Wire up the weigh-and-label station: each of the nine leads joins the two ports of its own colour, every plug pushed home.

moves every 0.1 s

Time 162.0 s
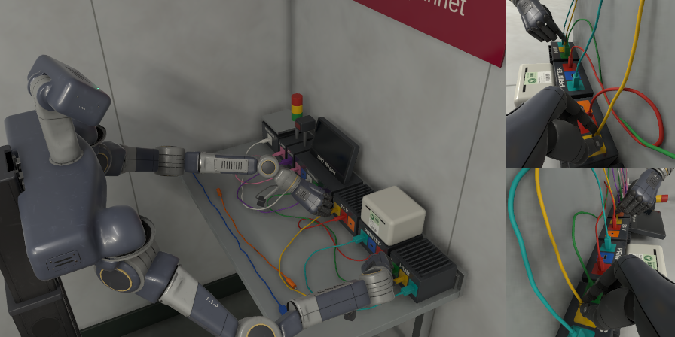C534 R578755496565570529460500592000t514540624i517551625m507544569r490541561l479540555e491715422 L546756569564570532455500589000t516464624i516446625m507456569r490459561l479460555e427713586

R485487494500501500500t501497500i500505500m500500503r500500502l500499503 L487487495500499500500t499501500i499496500m500500502r500500502l500500502e491494511
R475481493500505500500t500492501i498512501m499500505l500498503 L477480493500497500500t500504500i499492500r500499503
R466481493500511500500i498512500m499500505r500500502 L468479495500493500500m500500505r500499503
R464488498500518500500i499508499r500500502l500500502 L462487502500486500500t500504500m500500502r500500502l500500502
R465496503500522500500m500500501 L460496510499480501500m500500502
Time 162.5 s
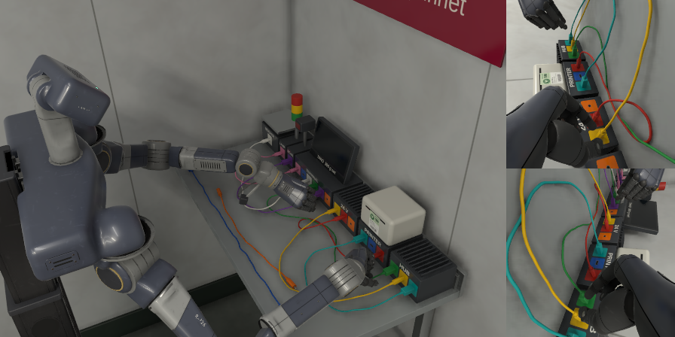C534 R563748492570570514480501598004t514533624i516560625m506544575r490541564l478539559e481720409 L530748568558570542442500581005t515468624i516439625m507456573r490459565l478460558e416713594

R467499506501524500500r499500502 L461499514499478500500m500500501r500501501
R468499506501524500500e483518502 L462499515500477500500i500499500l500501501
R469498506501525500500r500500502 L462500515500477500500r500501501
R468498505500527500500 L459500517500475500500l501501501
R466498504500529500500 L456499518500473500500
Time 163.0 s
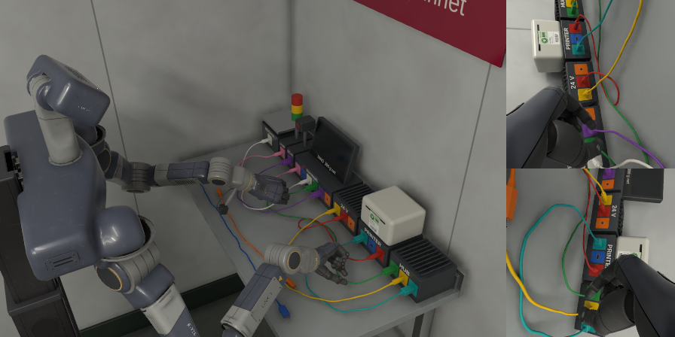C534 R546748494569570482526499596005t515533625i516561625m506544574r490541566l478539560e469732413 L508748578536570562413502549006t515468624i516439625m507456574r490460566l479461560e399729588

R465499504500530500500 L454499519500472500500
R464500504500531500500 L453500519500472501500
R464500503500531500500 L453501519500472501500
R465499503500531500500e509501535 L454501519500472501500
R467500503499528500500e515496534 L458501517500474501500
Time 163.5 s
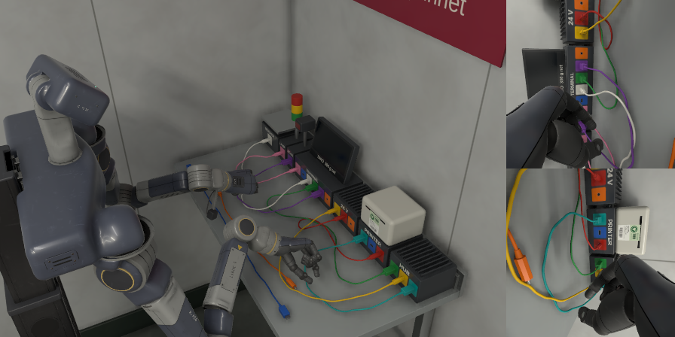C534 R526747496549571449574497568005t515533625i516561625m506544574r490541566l478539560e465741432 L482747589501570571400503499006t515468624i516438625m507456574r490460566l479461560e388741574

R471500503499525500500 L464501514500478501500
R478500502499519500500 L473502511500484501500
R485500501499513500500 L482502507500489501500
R492500500 L491500503
R498499499500502500500 L497500500
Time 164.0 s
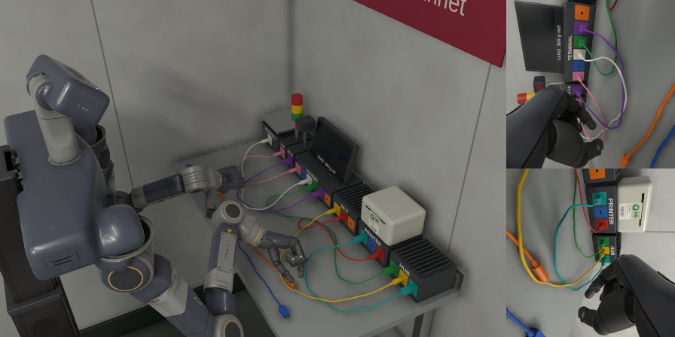C534 R517747496535571438588498547005t515533625i516561625m506544574r490541566l478539560e469739444 L471747594486571569403503477006t515468624i516438625m507456574r490460566l479461560e385744568

L499500499500500501500
hold
R499500500
hold
hold
hold
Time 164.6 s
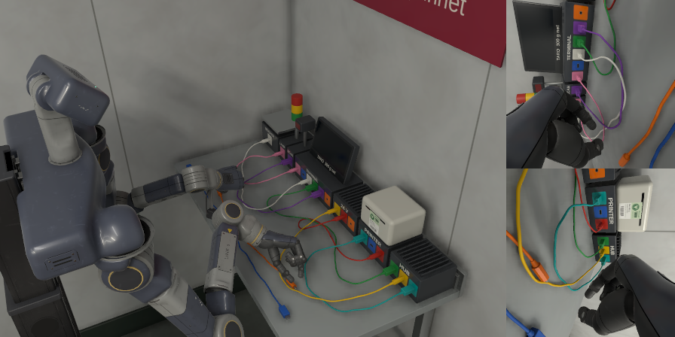C534 R517747496535571438588498547005t515533625i516561625m506544574r490541566l478539560e469739444 L471747594485571569403502477006t515468624i516438625m507456574r490460566l479461560e385744568

R500500498 L499499498
hold
hold
hold
B500504502
B500515507
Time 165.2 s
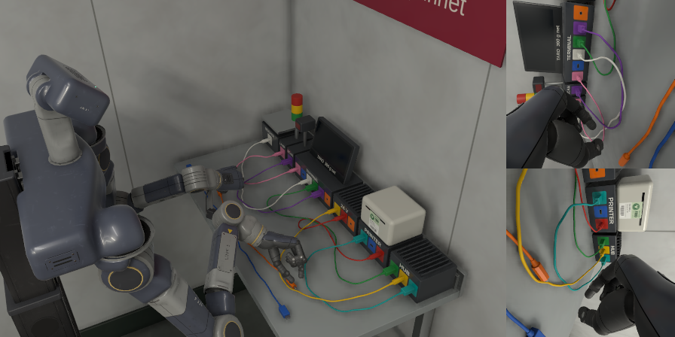C534 R517748496535571438588498547005t515533625i516561625m506544574r490541566l478539560e469739444 L471747593485571569403502477006t515468624i516438625m507456574r490460566l479461560e385744568

B500525513
R497499504499500500500 B500527514
B500517509
hold
hold
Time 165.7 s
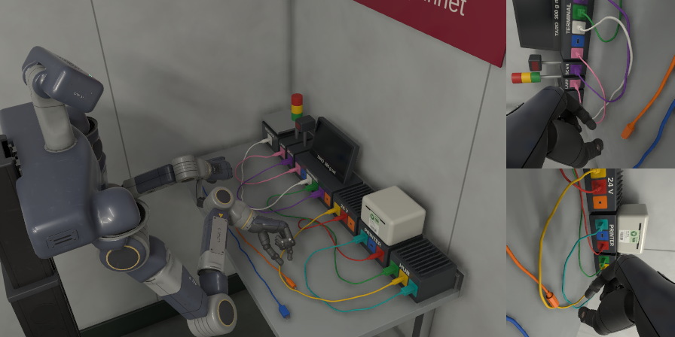C534 R511747512537570439587498550005t515533625i516561625m506544574r490541566l478539560e466739456 L462748607483571568404502473006t515468624i516438625m507456574r490460566l479461560e378744577

hold
R499499499
hold
hold
hold
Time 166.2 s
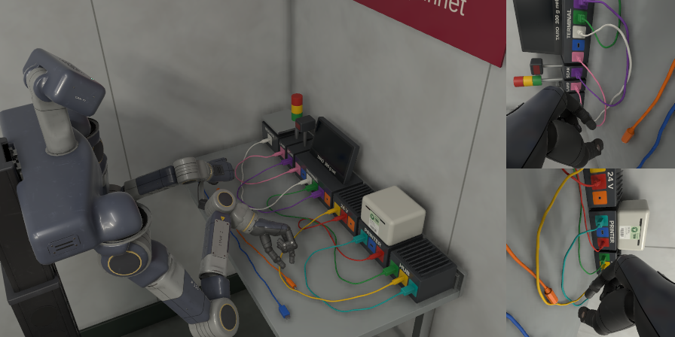C534 R512747510537570439587498550005t515533625i516561625m506544574r490541566l478539560e466739455 L463747605483571569404502474006t515468624i516438625m507456574r490460566l479461560e378744577

hold
hold
L499509500t500499500
L498520502t500496499i500504499l500500499
L497529503t500500501i500499500l500499500
